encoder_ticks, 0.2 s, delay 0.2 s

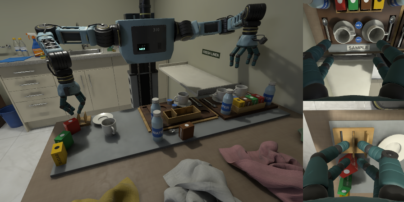R joints 71 106 -86 127 86 -75 -68, 309 -421 87, 0 1 -100, 0 100 1, 13, tips 19 -14 131, 19 15 131, -19 14 131, -19 -14 131. L joints 121 87 -108 114 -84 101 -65, 390 397 223, 0 0 -100, -5 -100 0, 79, tips 19 48 131, 19 -47 132, -19 -48 131, -19 48 131. Torso joints 681. Base. Camera 984 -259 420, -86 25 -45, 30 95 -4
2853,3253,1069,3498,3023,1192,1279,13,19,-14,131,19,15,131,-19,14,131,-19,-14,131,3426,3038,815,3345,1097,3194,1304,79,19,48,131,19,-47,132,-19,-48,131,-19,48,131,681,0,0,2048

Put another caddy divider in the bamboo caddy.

2846,3250,1061,3495,3012,1206,1282,13,19,-14,131,19,14,131,-19,14,131,-19,-14,131,3426,3038,815,3346,1096,3194,1305,79,19,48,132,19,-47,131,-19,-48,131,-19,48,131,681,0,0,2048
